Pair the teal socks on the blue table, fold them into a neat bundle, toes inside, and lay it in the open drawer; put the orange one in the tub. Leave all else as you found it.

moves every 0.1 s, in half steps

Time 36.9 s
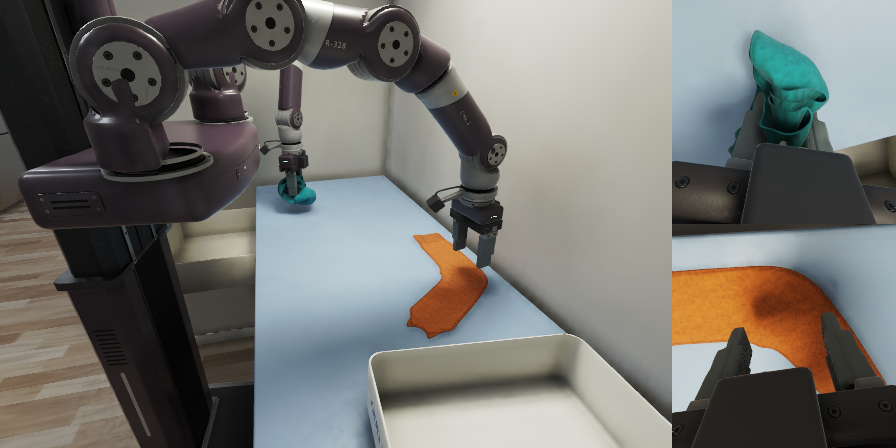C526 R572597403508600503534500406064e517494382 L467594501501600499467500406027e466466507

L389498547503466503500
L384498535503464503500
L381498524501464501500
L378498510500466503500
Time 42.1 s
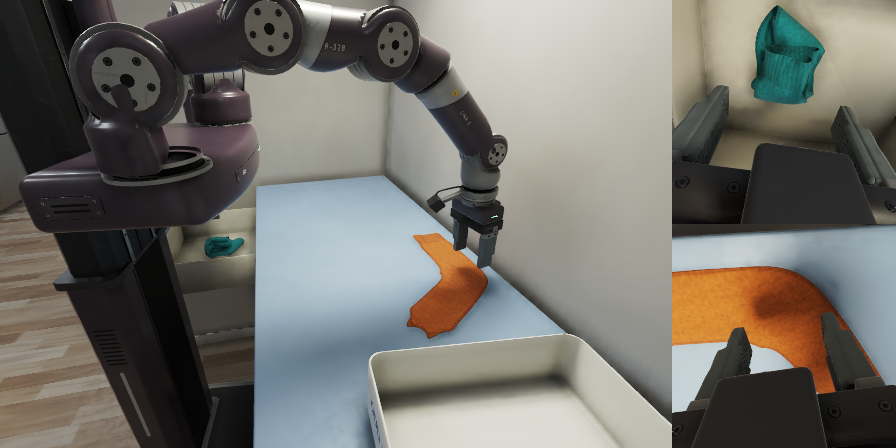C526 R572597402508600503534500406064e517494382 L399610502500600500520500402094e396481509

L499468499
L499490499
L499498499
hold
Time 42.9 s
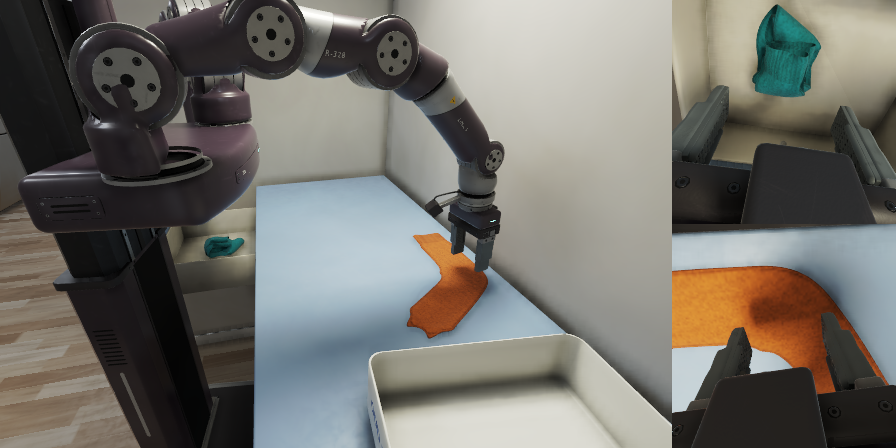C526 R571601404508600503535500406064e517498383 L399604502500600500520500402094e396477507

R497546503
R499538501
R499526499
R499512499
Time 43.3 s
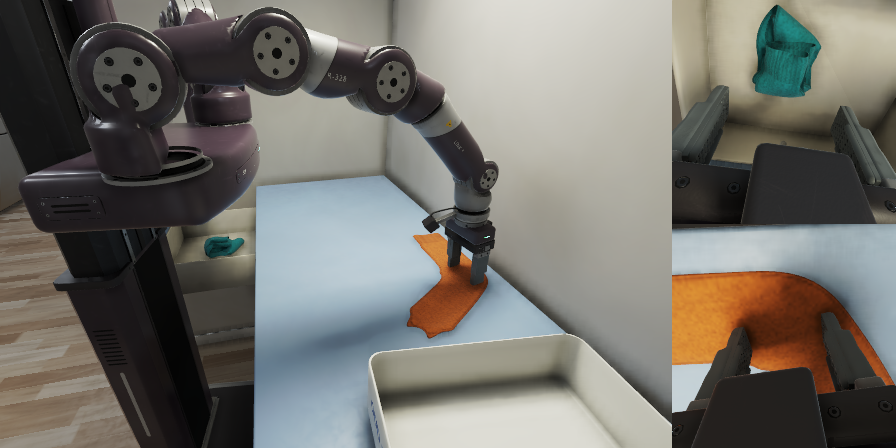C526 R571609404508600503536500407064e517506383 L400604502500600500520500402094e396477507

hold
hold
hold
R499504499
R499506499
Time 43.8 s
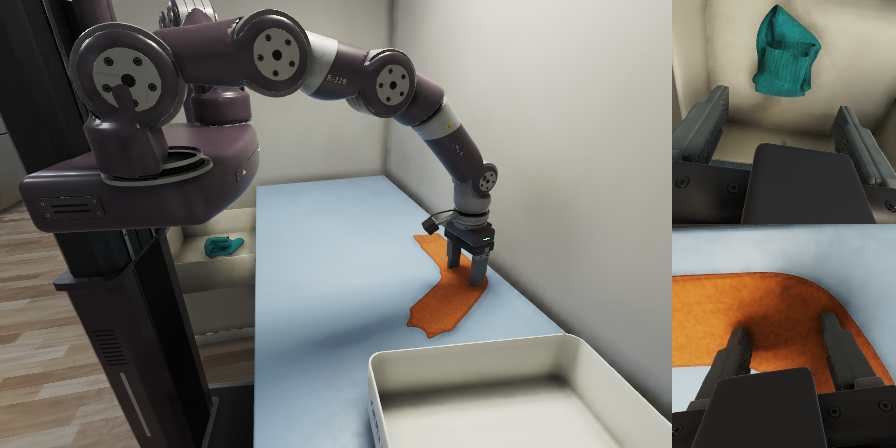C526 R571610404508600503536500407064e517507383 L399604502500600500520500402094e396477508

R499504499
hold
hold
R497504503500500500490
R497506506500500500490
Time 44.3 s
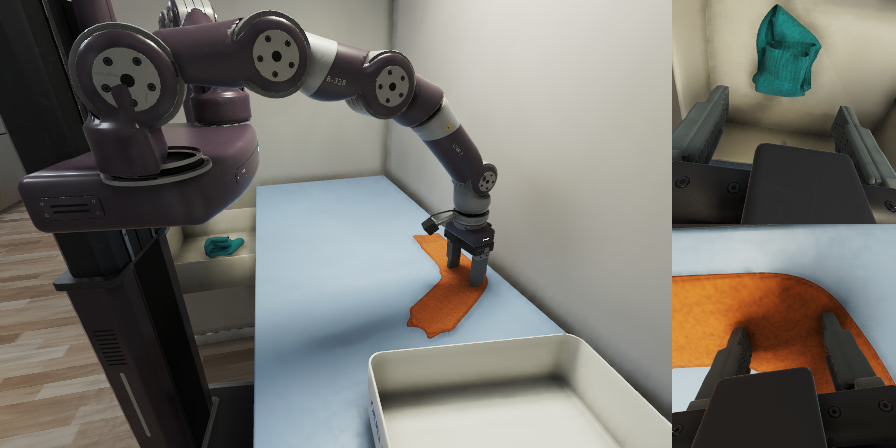C526 R571610404508600503535500407064e517507384 L399604502500600500520500402094e396477508

R496506507501500499490
R494506508501500499490
R494506508500500500490
R494506506501500501490
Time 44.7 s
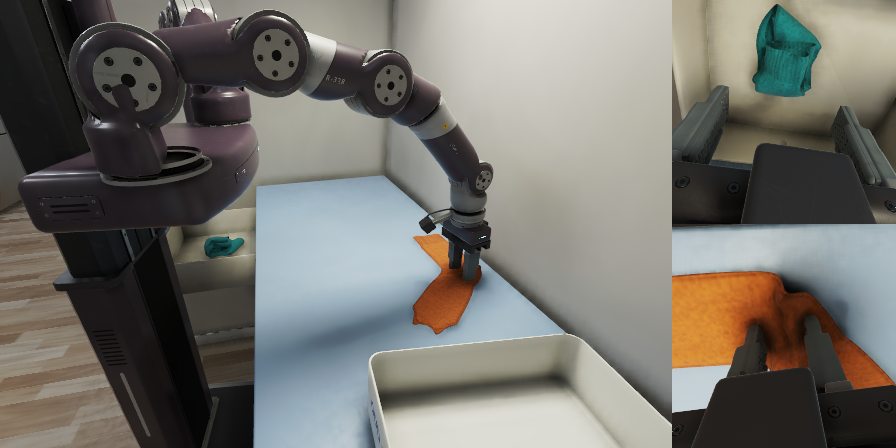C526 R570610407509600503536499407036e517507385 L399604502500600500520500402094e396477508

R496504501501500501490
R497500500500500500490
R499500499500500500490
R499502499500500500490
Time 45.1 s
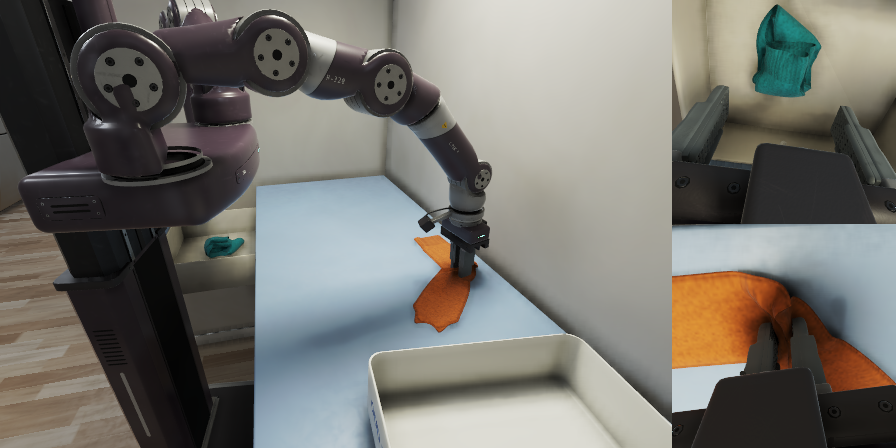C526 R570610407508600503536500407016e516507385 L399604502500600500520500402094e396477508

R500500497500500500492
R499500499500500500493
hold
hold
hold
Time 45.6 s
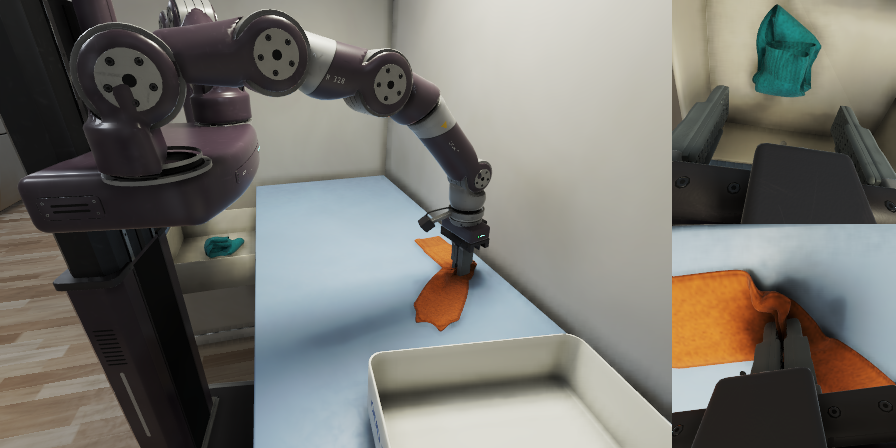C526 R570610407508600503536500407007e516506385 L399604502500600500520500402094e396477508

R497480491
R496452484501502499500
R496418476501502499495
R493396470501504499500 L499498499
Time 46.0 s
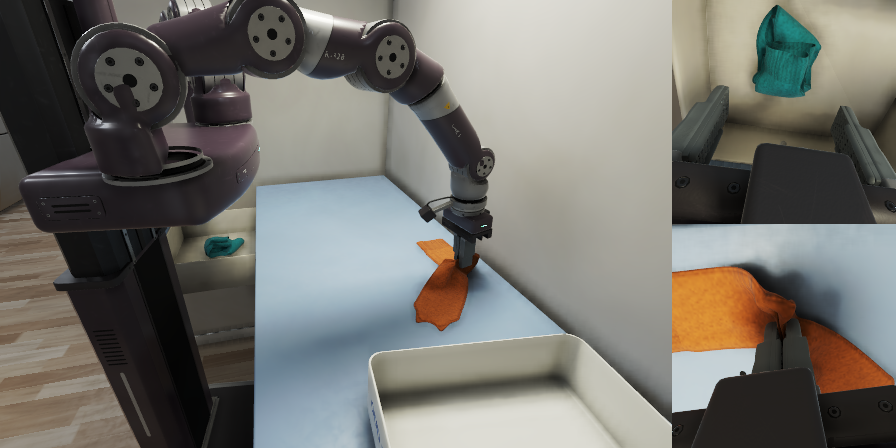C526 R569600404509600503535500406005e516495384 L400604502500600500520500402094e396477508

R493386467500504497500
R492386463500504497500
R492386463500504497500
R493386462500504497500
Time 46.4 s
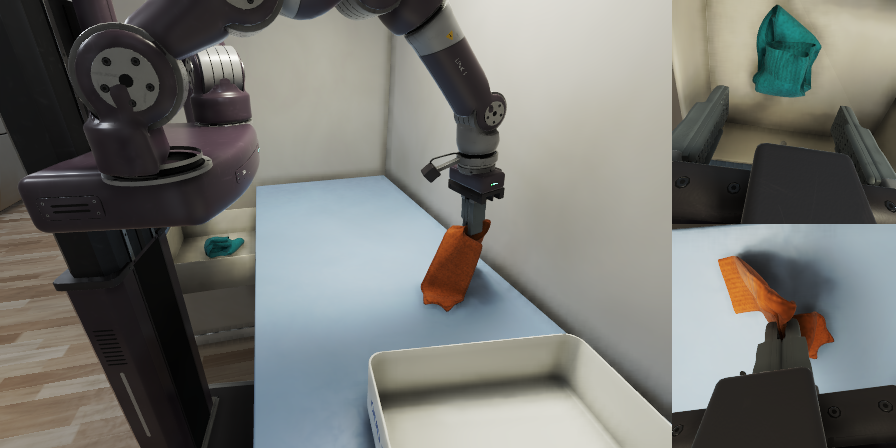C526 R568576398513599504532500405005e511472378 L399604502500600500520500402094e396477508

R492388457499506499500
R489392452501506499500
R488404436500506497500
R488418419499508499500
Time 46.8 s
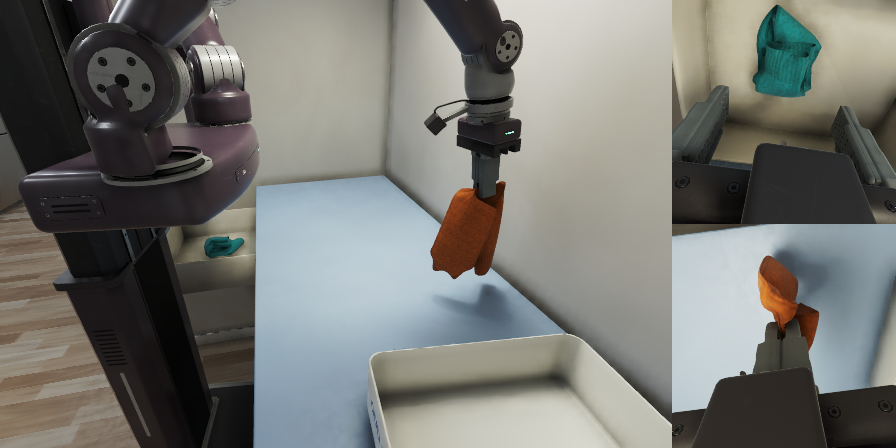C526 R567556389515599504529500404005e503455371 L399604502500600500520500402094e396477508

R484436404497508500500
R483454391497508500500
R483468385497508500500
R483476382494508500500
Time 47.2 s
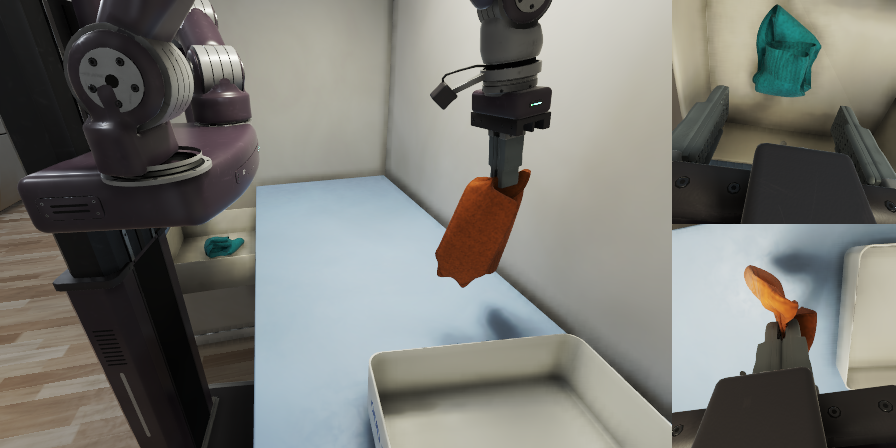C526 R563543365516599502523498403005e496446359 L399604502500600500520500402094e396477508

R483480382494508500500
R483484382494510500500
R483490380494510500500e489488452
R483492380494508500500e492492452
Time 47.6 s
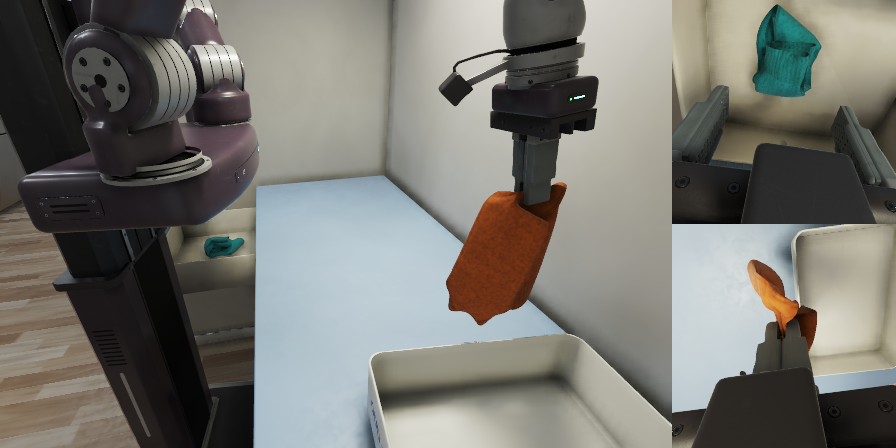C526 R559539340516599498517495402005e493443349 L399604502500600500520500402094e396477508

R483494380496508501500e494498450
R483496382494508500500e494504453
R486498399494506500500e495506460
R488498419497506500500e496506467
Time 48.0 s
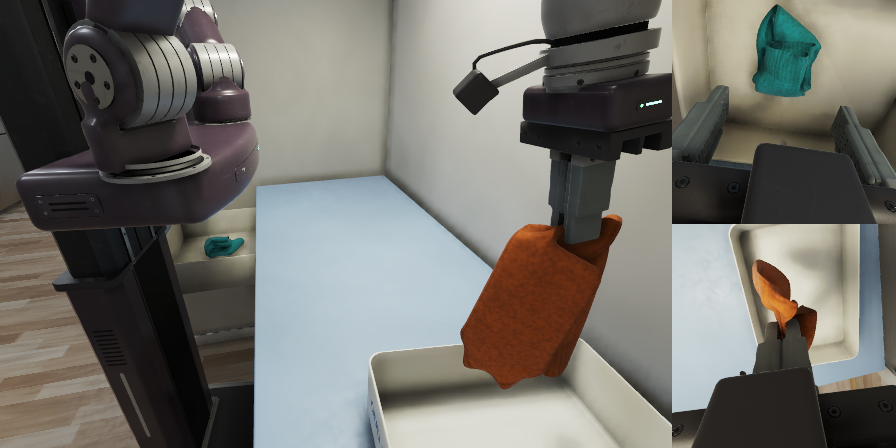C526 R556539317516599495512493401005e492443339 L399604502500600500520500402094e396477508

R492498443497504500500e497506477
R495500463497504500500e499504487
R499500482e500502494
Re500500500
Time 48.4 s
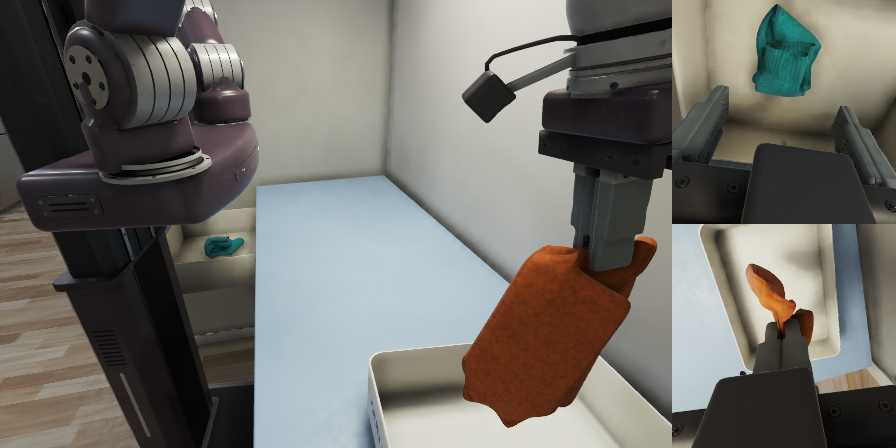C526 R555539308516599494510492401005e491444335 L399604502500600500520500402094e396477508

hold
hold
R499498499
hold
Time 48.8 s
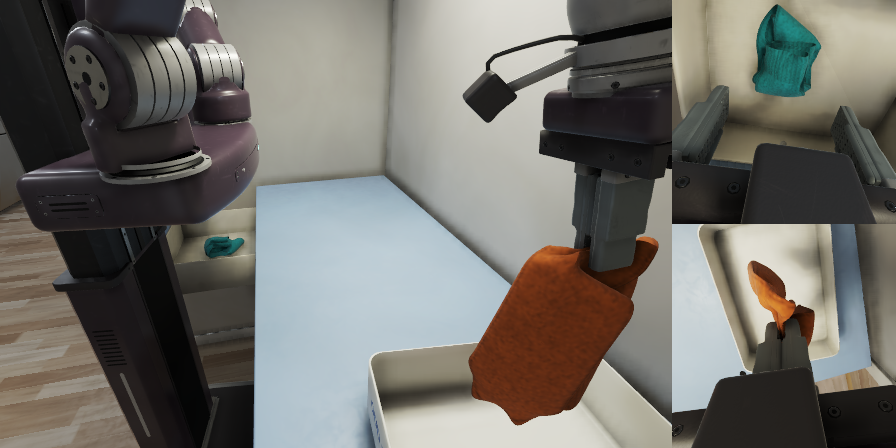C526 R555539308516598493509492401005e491444335 L399604502500600500520500402094e396477508

hold
hold
hold
hold
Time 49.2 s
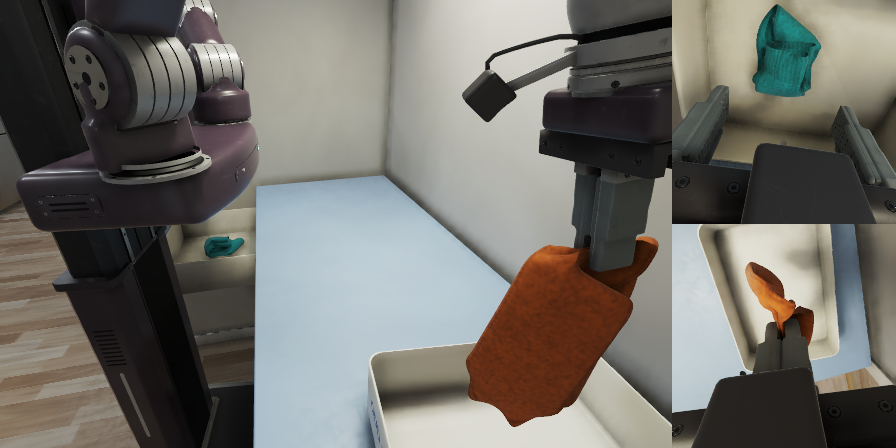C526 R555539308516599493509492401005e491444335 L399604502500600500520500402094e396477508

hold
hold
hold
hold
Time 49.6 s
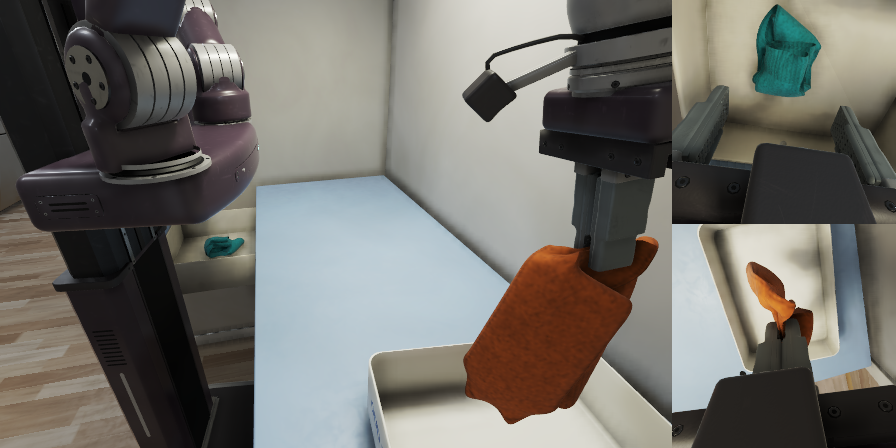C526 R555539308516598493509492401005e491444335 L399604502500600500520500402094e396477508

hold
hold
hold
hold
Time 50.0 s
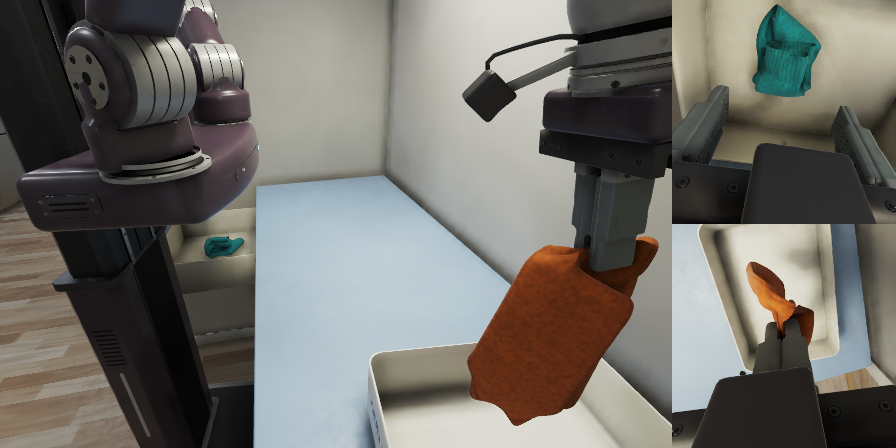C526 R555539308516598493509492401005e491444335 L399604502500600500520500402094e396477508

hold
hold
hold
hold
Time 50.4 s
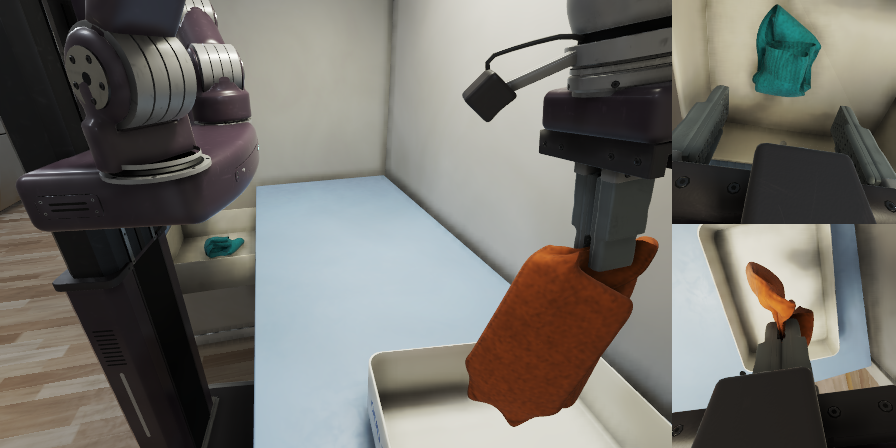C526 R555539308516598493509492401005e491444335 L399604502500600500520500402094e396477508

hold
hold
hold
hold
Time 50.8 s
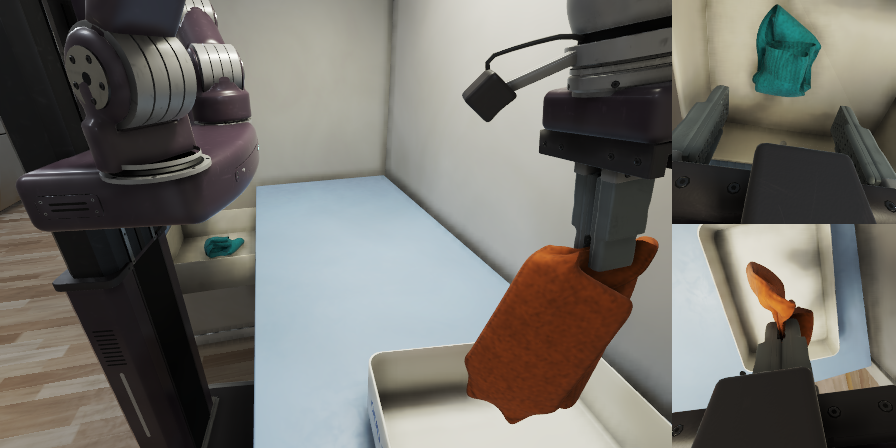C526 R555539308516598493509492401005e491444335 L399604502500600500520500402094e396477508

R501522499500500503500
R503546500503500506500
R504570499503500509500
R504588499504500510500
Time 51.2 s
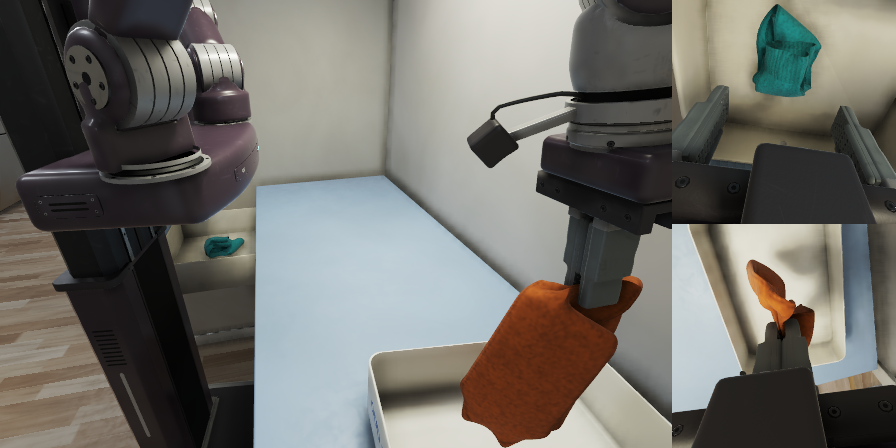C526 R555550308511599495510494401005e496449333 L399604502500600500520500402094e396477508

R501598499504500510500
R496598499504502510500
R492596497504502507500
R489596497503500506500
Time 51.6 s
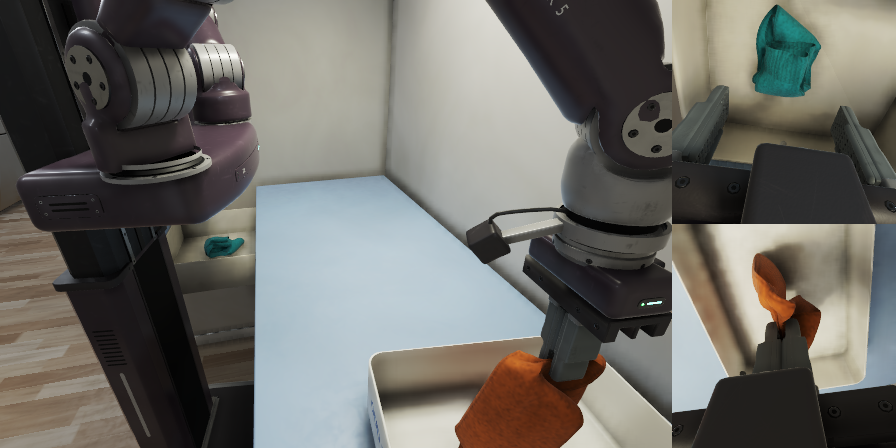C526 R554572308503600499510499401005e505464329 L399604502500600500520500402094e396477508

R483596497503500506500
R480592497501500504500
R479578498
R480560497500500500500
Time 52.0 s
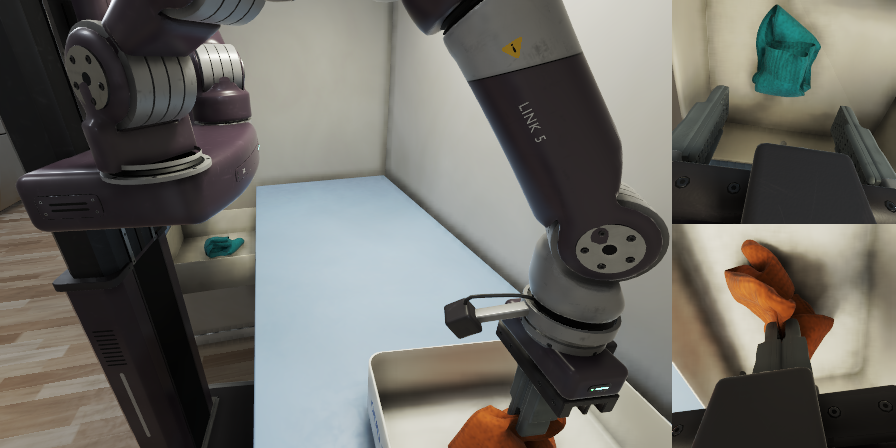C526 R549591307500600500511500401005e510477325 L400604502500600500520500402094e396477508

R483542497
R487530498
R493514498
hold
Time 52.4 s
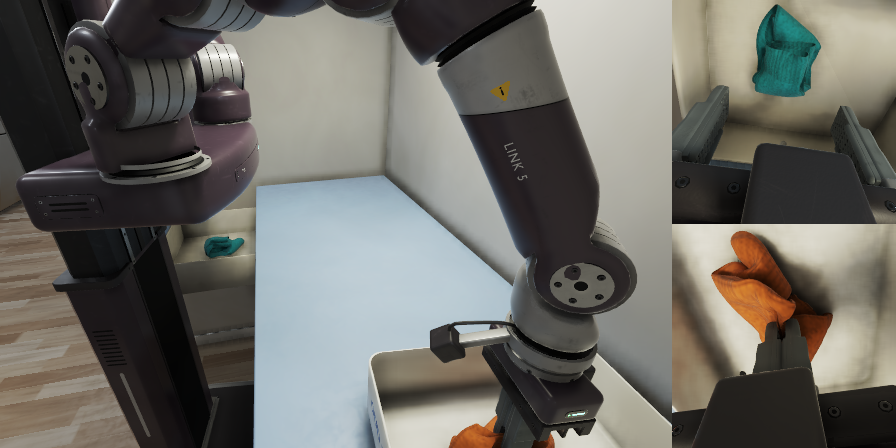C526 R547596307500600500511500401005e510481324 L399604502500600500520500402094e396477508

hold
hold
R500498500500502500525
R500496500500502500540
R500492500500500500527
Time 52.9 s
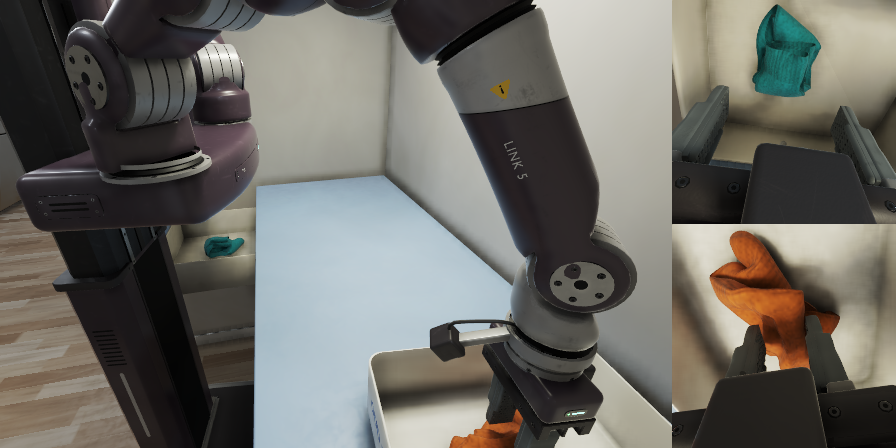C526 R547596307500600500510500401045e510481324 L399604502500600500520500402094e396477508

R500488500500500500507
R497476500
R494460500500500500503
R490440498
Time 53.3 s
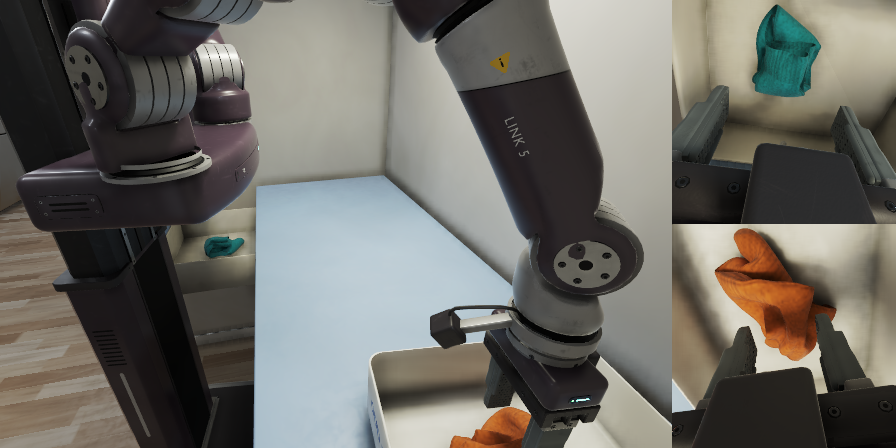C526 R547591307500600500510500401055e509477325 L400604502500600500520500402094e396477508

R487424498501500501503
R486416500
R489418500
R490430498
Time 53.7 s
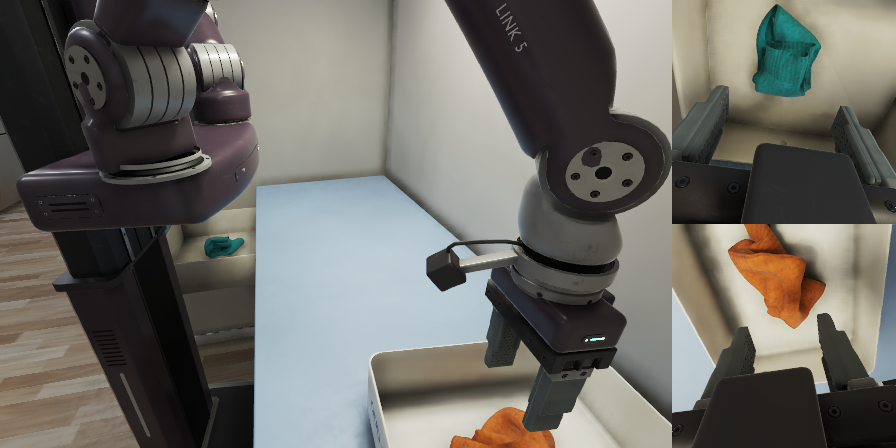C526 R545576307500600500510500400058e503463327 L399604502500600500520500402094e396477508

R492446500
R494470500
R499490499500500500503
R501498499
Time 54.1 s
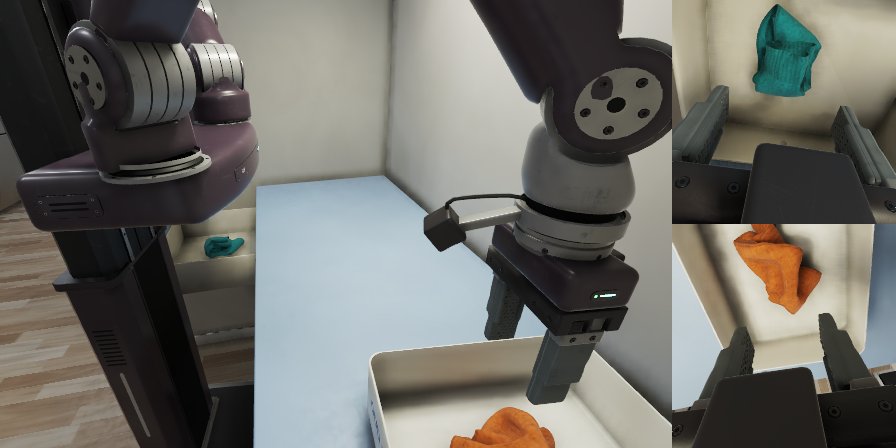C526 R543566307500600500510500401061e500458328 L399604502500600500520500402094e396477508

hold
hold
hold
hold
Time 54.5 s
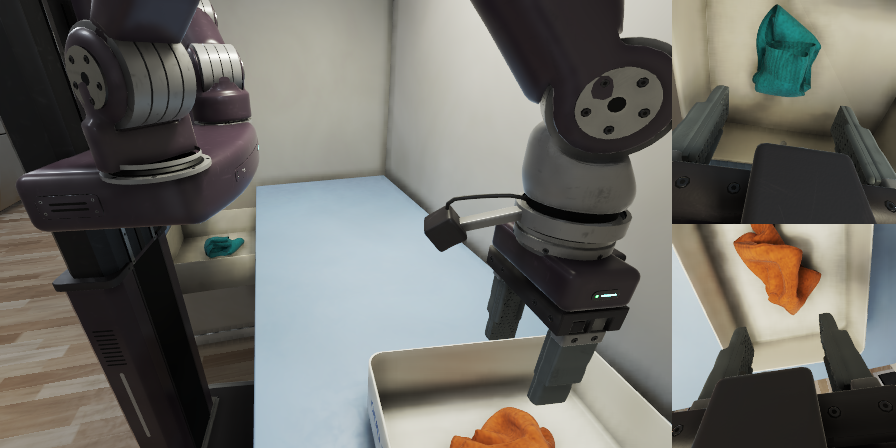C526 R544566307500600500510500401061e500458328 L399604502500600500520500402094e396477508

hold
hold
hold
hold
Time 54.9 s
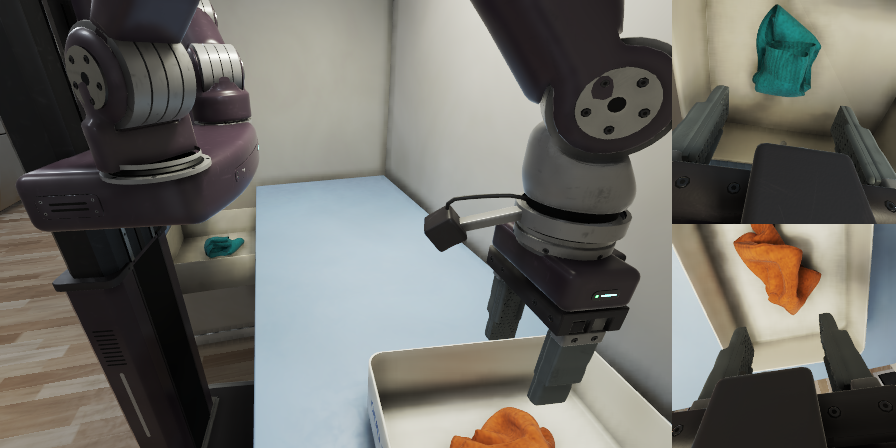C526 R544566307500600500510500401061e500458328 L399604502500600500520500402094e396477508

done
